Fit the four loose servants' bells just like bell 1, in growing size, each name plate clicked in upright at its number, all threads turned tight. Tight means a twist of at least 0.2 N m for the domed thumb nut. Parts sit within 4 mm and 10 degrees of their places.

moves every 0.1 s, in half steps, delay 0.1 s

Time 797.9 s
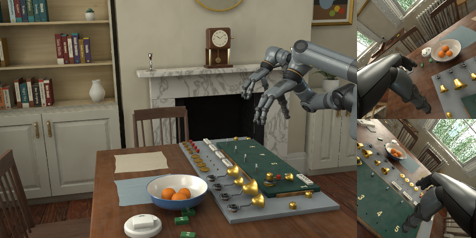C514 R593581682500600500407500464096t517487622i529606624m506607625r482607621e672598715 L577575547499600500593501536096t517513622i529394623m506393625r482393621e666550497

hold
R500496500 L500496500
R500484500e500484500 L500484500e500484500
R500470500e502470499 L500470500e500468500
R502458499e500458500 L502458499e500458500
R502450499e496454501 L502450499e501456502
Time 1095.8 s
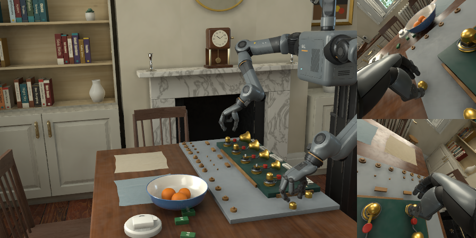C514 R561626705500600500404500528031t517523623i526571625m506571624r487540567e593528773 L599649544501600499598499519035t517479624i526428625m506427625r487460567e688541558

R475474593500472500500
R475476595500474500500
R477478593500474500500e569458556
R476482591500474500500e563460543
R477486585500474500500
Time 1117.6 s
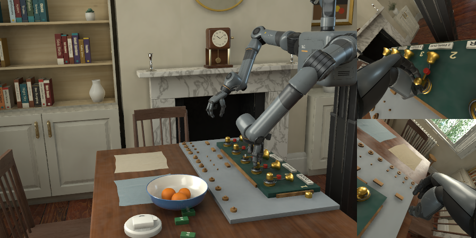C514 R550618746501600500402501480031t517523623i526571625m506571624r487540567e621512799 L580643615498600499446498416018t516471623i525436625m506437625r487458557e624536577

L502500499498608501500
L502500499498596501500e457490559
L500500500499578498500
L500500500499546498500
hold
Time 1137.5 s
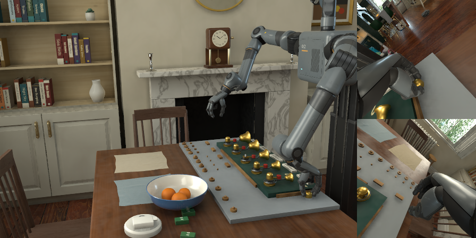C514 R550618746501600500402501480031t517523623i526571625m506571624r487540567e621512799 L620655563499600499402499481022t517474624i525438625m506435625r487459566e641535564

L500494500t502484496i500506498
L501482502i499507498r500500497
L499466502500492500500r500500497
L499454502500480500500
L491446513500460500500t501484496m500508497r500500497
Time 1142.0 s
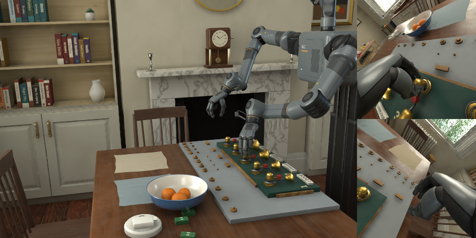C514 R550618746501600500402501480031t517523623i526571625m506571624r487540567e621512799 L573642648501600498549502587018t517471623i525438624m506436625r486458556e633576597

L501500502500594500500m500513494
L501500502500602500500t502475491e507434424
L502500501502604499500
L502500501502604499500e513430439
L502500501502604499500
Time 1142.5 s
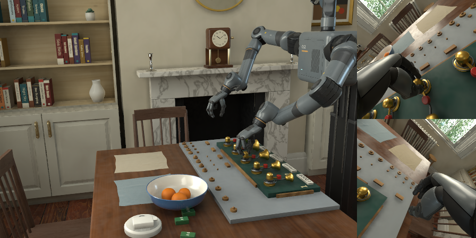C514 R550618746501600500402501480031t517523623i526571625m506571624r487540567e621512799 L574642648500600497599500516017t518471623i525439624m506436624r486458556e634561579

L504500501502604499500e499430465
L504500501502604499500
L504500501502604499500
L505500503502604499500
L505500503502602499500
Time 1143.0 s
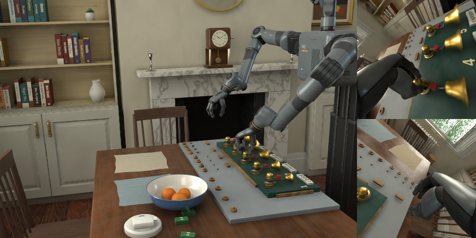C514 R550618745501600500402501480031t517523623i526571625m506571624r487540567e621512799 L574642648499600497568499426017t517471623i525439624m506436624r486458556e632542572

L504500499501602498500e414424576
L502498499501604498500
L502498499499604498500e444492577
L502498499499604498500e464524561
L502498499499604498500e475546554
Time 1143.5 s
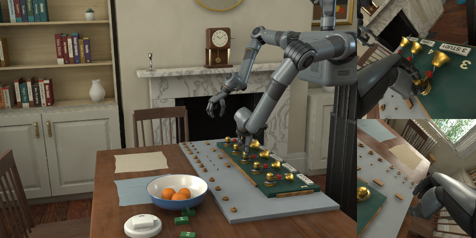C514 R550618746501600500402501480031t517523623i526571625m506571624r487540567e621512799 L574642647498600499476498403017t517471623i525439624m506436624r486458556e612527589

L502498499499602498500e478550557
L501500498498602499500
L499500498498604501500e478532574
L500498500499600498500
R501500498 L499498498499588498500
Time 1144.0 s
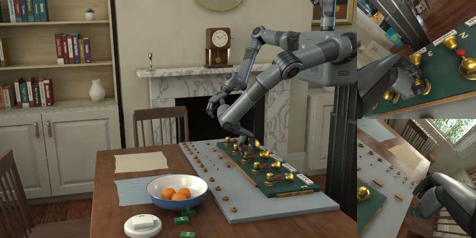C514 R550618746501600500402501480031t517523623i526571625m506571624r487540567e621512799 L573642646498600500406498466017t517471623i525439624m506436624r486458556e606537607

L501500498498572501500e491508544
L502498499498542501500
hold
hold
R502498499 L504498499500496500500t501481494i500507498m500510496
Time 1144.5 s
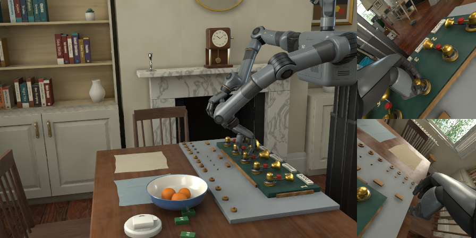C514 R550619746501600500402501480031t517523623i526571625m506571624r487540567e621512799 L573642646499600499401499510017t517471623i525439624m506436624r486458556e604539617

L504496499500490500500t500493498i500502499m500503499
L504494501500472500500t500501500i500499500m500499500
L506492500500452500500t500501500i500499500m500499500
L506494500502426499500t501501500i500498500m500498500
L505496503502406499500t501501500i500497500m500498500
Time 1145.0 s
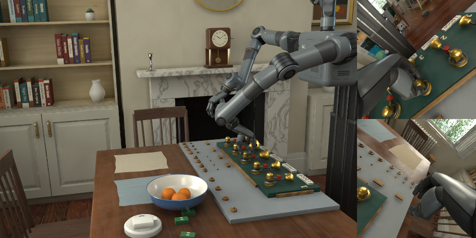C514 R550618746501600500402501480031t517523623i526571625m506571624r487540567e621512799 L573641646498600499401498483022t516474624i525438624m506435625r486458556e605539612

R500500500 L503500503500398500500t501504500i501494500m500495500r500501502
L501500504500396500500i501494501r500501505
L499500502502394499500t500502500r500501505
L499498502502394501500i500497501r500501505
L499498502501394502500r500501505
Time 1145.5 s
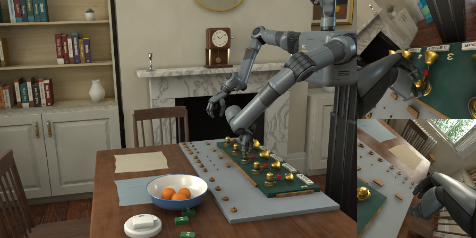C514 R550619746501600500402501480031t517523623i526571625m506571624r487540567e621512799 L574641647499600498458498409031t517478624i526431625m506430625r487459561e613538591

L499498502501396502500i500499500r500501505
L500500500502396499500
L498500501502394499500
L498500501501394502500
L500498500501396502500e499484498
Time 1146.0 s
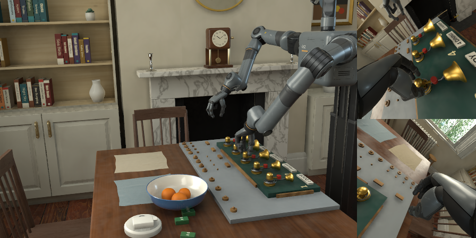C514 R550618746501600500402501480031t517523623i526571625m506571624r487540567e621512799 L573641647500600499552499415031t517477624i526430625m506430625r487460566e624533577

L500498500501396502500
L502502499498396501500
L502502499498396501500e483532523
L502502499498394501500
L502502499498394501500e480554540
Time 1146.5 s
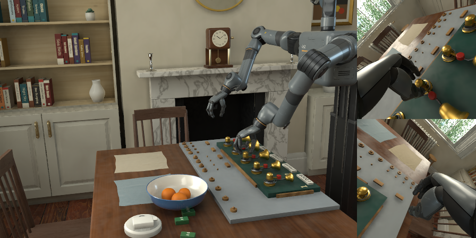C514 R550618746501600500402501480031t517523623i526571625m506571624r487540567e621512799 L573641647499600499600501495031t517477624i526430625m506430625r487460566e622535579

L502502499498396499500
L502504499498396499500e481560555
L502506499498398499500
L502504501498410501500e491554554
L504504499498426501500
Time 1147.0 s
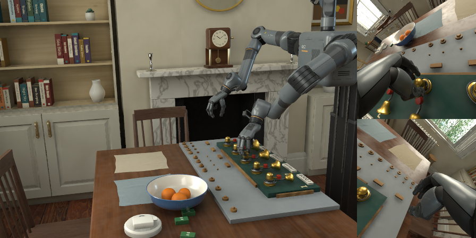C514 R550618746501600500402501480031t517523623i526571625m506571624r487540567e621512799 L573641647500600499561501579031t517477624i526430625m506430625r487460566e617550591

L502504499498456499500
L502502499498484499500
hold
hold
Lt500497500i500504500m500503500
L500500500500502500500t500495500i499506500m500505500
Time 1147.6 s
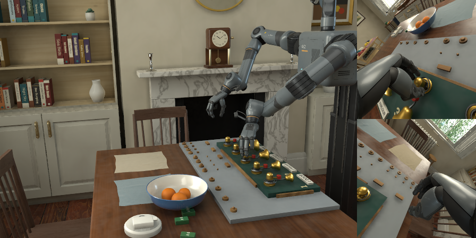C514 R550618746501600500402501480031t517523623i526571625m506571624r487540567e621512799 L574642647500600498538502593031t517477624i526430625m506430625r487460566e617557597

Lt500495500i499506500m500505500
L500500500500502500500t500495500i499506500m500505500
L502500499500506500500t500496500i500501500m500505500
L502500499500514500500t500501500m500505500
L501500502500534500500t500495499i499506499m500502499
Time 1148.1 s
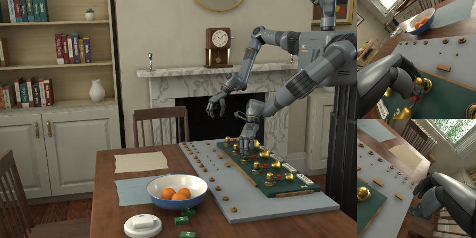C514 R550618746501600500402501480031t517523623i526571625m506571624r487540567e621512799 L574642647500600498540502592021t517473624i525434626m506436625r487460566e617556597

L501500502500558500500t500485496i499511497m500505497r500500498e499466471
L500500500502584499500t501480494i499514496m500507496r500500497
L502500499502602499500t502479493i499514495m500509496e509438446
L502498499500610500500t502481494i499513496m500508497r500500497
L502498499500612500500t503479493i499514496m500509496r500500497e518440452
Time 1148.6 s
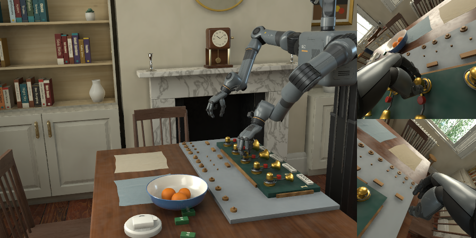C514 R550618746501600500402501480031t517523623i526571625m506571624r487540567e621512799 L574642647500600498586501551018t517471623i525436625m506437624r487460564e618546588

L502498499502612499500t503476492i499515495m500510496e520442458
L502498499502612499500t503475491i499516495m500511495r500500497
L500498500502610499500e520468472
L500498500502610499500r500499497
L500498500502612499500
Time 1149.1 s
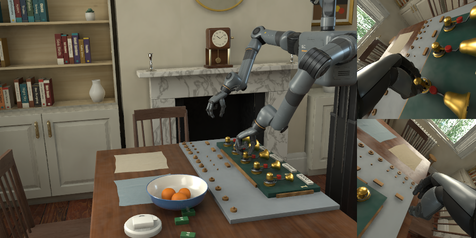C514 R550619746501600500402501480031t517523623i526571625m506571624r487540567e621512799 L574642647499600498586500450018t516471623i525436625m506437624r487460560e623533577

L502498499501612498500
L502500499501612498500t504475491r500499499
L500500500501610498500
L500498500499610498500
L502500499500610500500
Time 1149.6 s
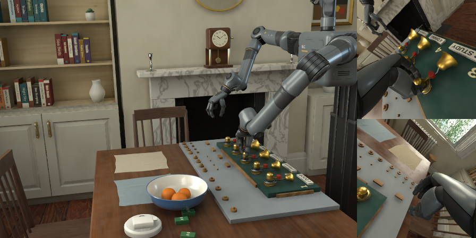C514 R550618746501600500402501480031t517523623i526571625m506571624r487540567e621512799 L573643647499600499498499400018t516470623i525436625m506437624r487458557e620537581

L502500499500610500500
L502498501499612498500
L502500501499612498500
L502500501500608500500
L502498501498596501500
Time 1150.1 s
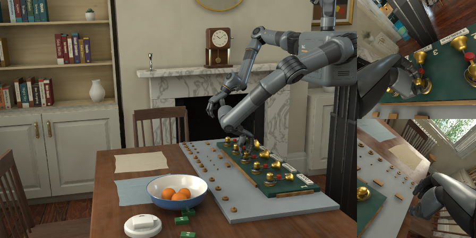C514 R549619746501600500402501480031t517523623i526571625m506571624r487540567e621512799 L573643647499600500412499453018t516471623i525436625m506437624r487458557e608542604

L502498501498578501500
L502498499500546500500
L502500499500516500500
Lt504478492i499514495m500509496r500499499
Lt504482494i499512496m500507497
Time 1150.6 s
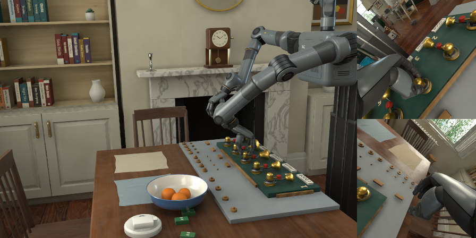C514 R550619746501600500402501480031t517523623i526571625m506571624r487540567e621512799 L573642647499600500401499510018t517471623i525436625m506438624r487458557e604542616

L502498499t503487496i499509497m500505498
L502498499500498500500t501495499i500503499m500502499
L502496499500492500500t499500500i500499500m500499500r500501501
L502494499500476500500i500498500m500498500
L500492500500454500500t500501500i500498500m500498500
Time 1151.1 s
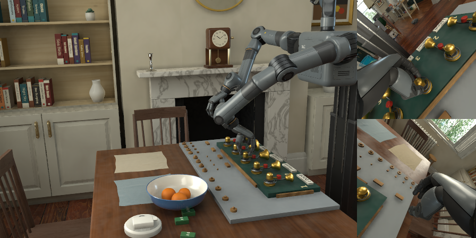C514 R550619746501600500402501480031t517523623i526571625m506571624r487540567e621512799 L573642647499600499400499505021t516473624i525435625m506437624r486458557e604541616

L502494499500428500500t501501500i500497500m500498500
L501498498500408500500t501505500i501493500m500495500r500500501
L501500498500398500500t501505499i501495499m500495500r500501505e526492419
L501500498502396499500t500503499r500501505
L500500500502396501500r500501506
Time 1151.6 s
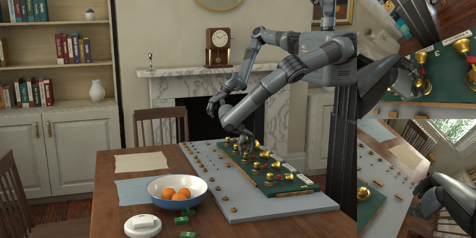C514 R550619746501600500402501480031t517523623i526571625m506571624r487540567e621512799 L573641647499600498426498433031t517478623i526429625m506431624r487459560e609541600

L502500499501396502500t500499500i500501500m500499500r500501505
L502498499500396500500
L502498501502396499500r500500502
L501500502502396501500r500500501
L500500500501396502500
